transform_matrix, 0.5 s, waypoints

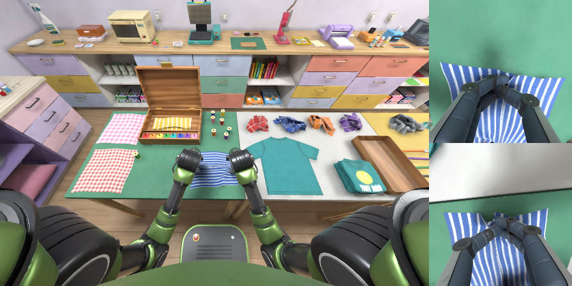R 437 -100 817, 1 0 -100, -100 2 -1, 0, tips 0 -4 142, 12 -1 144, -12 3 146. L 437 95 815, 0 0 -100, 100 1 0, 0, tips 0 -10 138, 12 5 141, -12 7 141. Base. Head 0 55. Camera 104 0 1533, 57 0 -82, 0 -100 0
right matrix: -0.017 -1.000 0.006 0.437 -1.000 0.017 0.004 -0.100 -0.004 -0.006 -1.000 0.817; gripper: 0.000; thumb: 0.000 -0.004 0.142; index: 0.012 -0.001 0.144; middle: -0.012 0.003 0.146
left matrix: -0.011 1.000 -0.002 0.437 1.000 0.011 0.001 0.095 0.001 -0.002 -1.000 0.815; gripper: 0.000; thumb: 0.000 -0.010 0.138; index: 0.012 0.005 0.141; middle: -0.012 0.007 0.141
base: 0.000 0.000 0.000
head: -0.002 0.961

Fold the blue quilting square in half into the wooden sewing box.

right matrix: -0.018 -1.000 0.003 0.436 -1.000 0.018 0.002 -0.101 -0.002 -0.003 -1.000 0.815; gripper: 0.065; thumb: 0.000 -0.046 0.145; index: 0.012 0.044 0.146; middle: -0.012 0.045 0.146
left matrix: -0.011 1.000 -0.002 0.437 1.000 0.011 0.001 0.094 0.001 -0.002 -1.000 0.815; gripper: 0.060; thumb: 0.000 0.039 0.146; index: 0.012 -0.038 0.147; middle: -0.012 -0.040 0.147
head: -0.002 0.960
